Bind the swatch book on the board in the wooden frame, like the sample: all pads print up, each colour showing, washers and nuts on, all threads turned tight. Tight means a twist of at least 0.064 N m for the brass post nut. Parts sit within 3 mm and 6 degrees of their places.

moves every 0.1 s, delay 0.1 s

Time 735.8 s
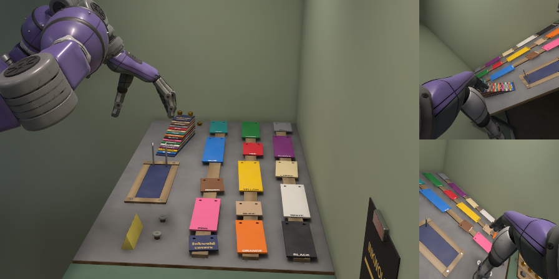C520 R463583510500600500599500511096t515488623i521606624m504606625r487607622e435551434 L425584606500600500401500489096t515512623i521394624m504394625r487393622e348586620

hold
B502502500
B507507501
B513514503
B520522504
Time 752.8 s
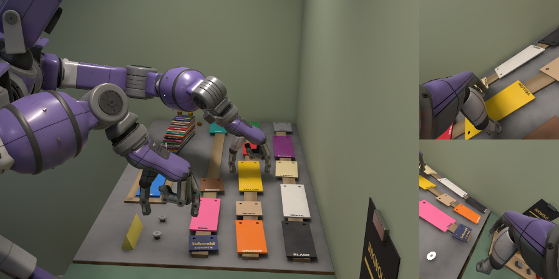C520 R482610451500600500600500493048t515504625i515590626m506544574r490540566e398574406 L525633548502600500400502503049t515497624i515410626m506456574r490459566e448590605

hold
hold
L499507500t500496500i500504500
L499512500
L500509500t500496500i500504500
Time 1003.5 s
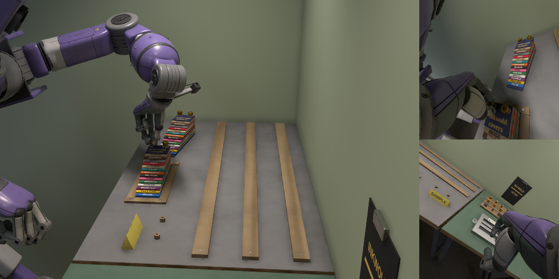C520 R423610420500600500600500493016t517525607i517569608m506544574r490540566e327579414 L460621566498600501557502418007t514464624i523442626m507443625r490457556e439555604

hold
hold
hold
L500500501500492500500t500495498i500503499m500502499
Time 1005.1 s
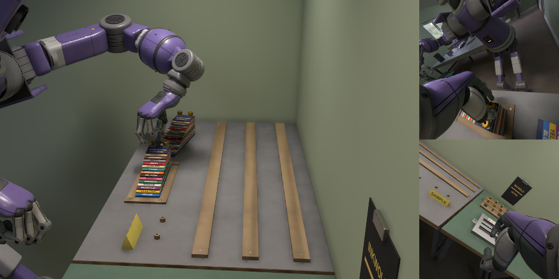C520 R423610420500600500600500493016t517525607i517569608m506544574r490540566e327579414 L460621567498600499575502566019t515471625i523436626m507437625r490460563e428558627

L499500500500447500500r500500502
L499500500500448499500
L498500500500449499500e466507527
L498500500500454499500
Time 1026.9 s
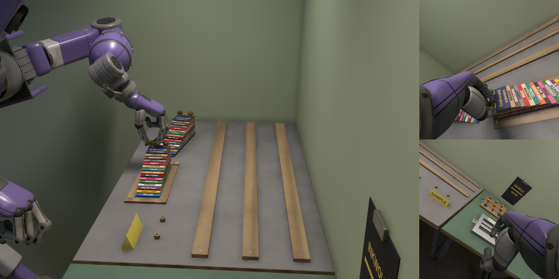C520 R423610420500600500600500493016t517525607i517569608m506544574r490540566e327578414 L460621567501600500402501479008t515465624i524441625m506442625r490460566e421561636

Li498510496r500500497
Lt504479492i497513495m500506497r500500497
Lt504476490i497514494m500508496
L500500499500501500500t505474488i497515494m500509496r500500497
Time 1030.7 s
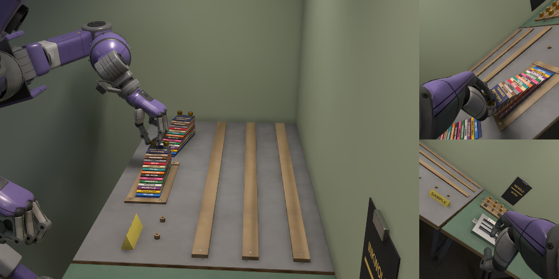C520 R423610420500600500600500493016t517525607i517569608m506544574r490540566e327578414 L460621567501600500402501520006t517464623i525437626m505448622r490457556e411565644

Lt499507501i499496500m501485503r500501505
Li499499500m502484503r500501505
Lm502486503r500501506
Li500502500
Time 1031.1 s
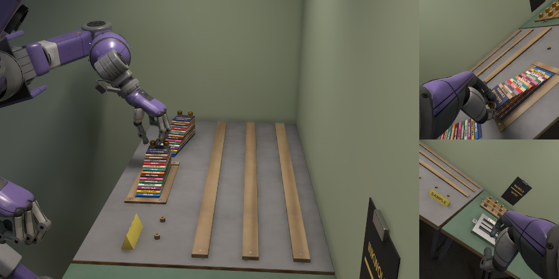C520 R423610420500600500600500493016t517525607i517569608m506544574r490540566e327578414 L460621567502600500402502520020t515470624i524433625m506436624r490458561e411565644

Lr500501504
L501499500m501494502
L501496499m500495502
L501492500m500497502e499492499
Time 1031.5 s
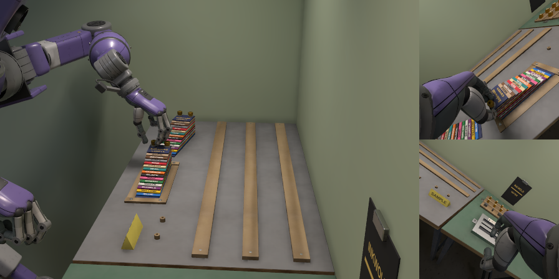C520 R423610420500600500600500493016t517525607i517569608m506544574r490540566e327578414 L460620567502600500402502520023t515471624i524435625m507431625r490460565e411565644

L500487500m500499502
L500486500m500503500
L500490500m499506499
L500495500m499505498
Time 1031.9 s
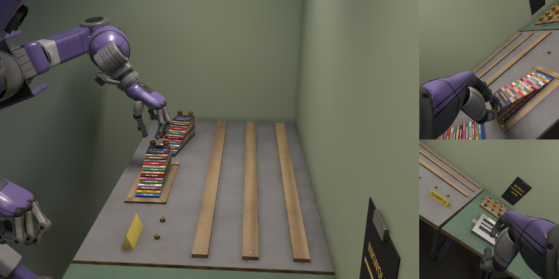C520 R423610420500600500600500493016t517525607i517569608m506544574r490540566e327578414 L460615567502600500402502521023t515471624i524435625m507431627r490460566e411562644

hold
L500499500
hold
hold
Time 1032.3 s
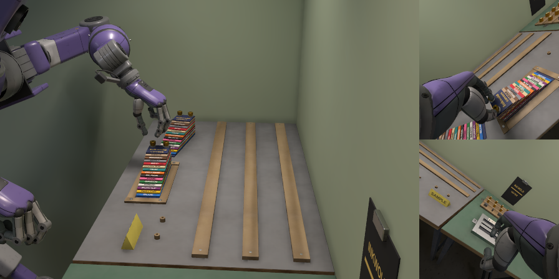C520 R423610420500600500600500493016t517525607i517569608m506544574r490540566e327578414 L460614567502600500402502521021t515471624i524435625m506435625r490460566e411561644

L502499506t500507500i500494500m500494500
L503496513500499501500t500512500i500488500m500488500
L506492525499497501500t500517500i500483500m500484500
L509488535500496500500t500518500i500482500m500482500
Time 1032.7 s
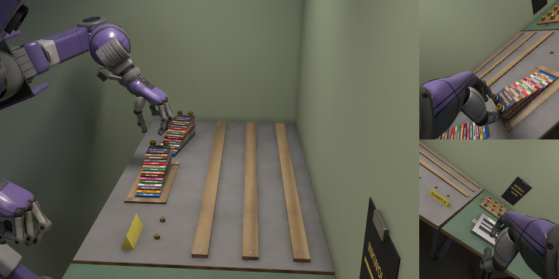C520 R423610420500600500600500493016t517525607i517569608m506544574r490540566e327578414 L461613571501600500402501520037t515479624i524427626m506427625r490460566e409562646

L510485543500496500500t500515500i500486500m500486500
L511484547500497500500m500491500
L512484548500497500500
L512484548500496501500
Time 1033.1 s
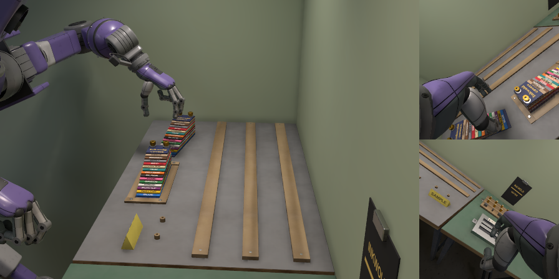C520 R423610420500600500600500493016t517525607i517569608m506544574r490540566e327578414 L465607589501600499401501514070t515496624i524411626m506410625r490460566e396566653

L511486542500496501500
L509489534500496500500
L506492523501497500500
L503496513501498500500
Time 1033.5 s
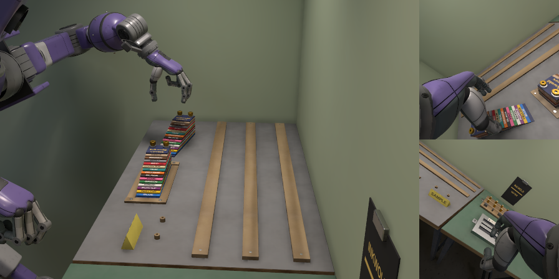C520 R423610420500600500600500493016t517525607i517569608m506544574r490540566e327578414 L469601606500600499400500509071t515497624i524410626m506410625r490460566e388568656

L502498506
hold
hold
L500500500
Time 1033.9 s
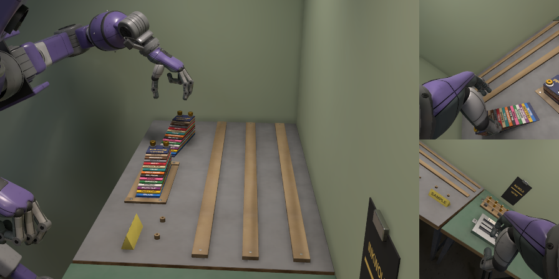C520 R423610420500600500600500493016t517525607i517569608m506544574r490540566e327578414 L470600608500600500400500508071t515497624i524410626m506410625r490460566e387569656

hold
hold
hold
hold
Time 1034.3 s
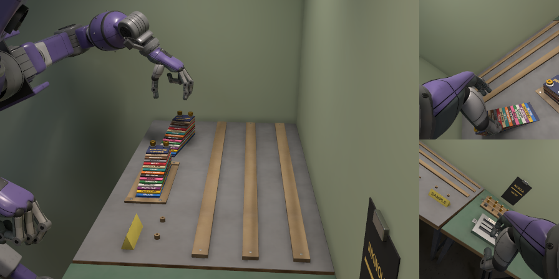C520 R423610420500600500600500493016t517525607i517569608m506544574r490540566e327578414 L470600608500600500400500508071t515497624i524410626m506410625r490460566e388569656

hold
hold
hold
hold
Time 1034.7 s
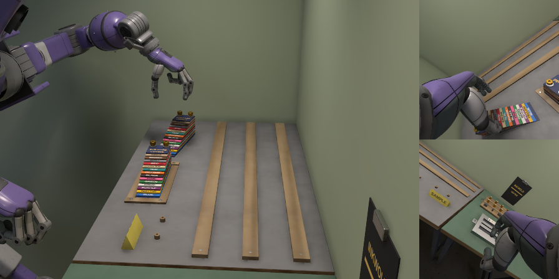C520 R423610420500600500600500493016t517525607i517569608m506544574r490540566e327578414 L470600608500600500400500508071t515497624i524410626m506410625r490460566e388569656

done
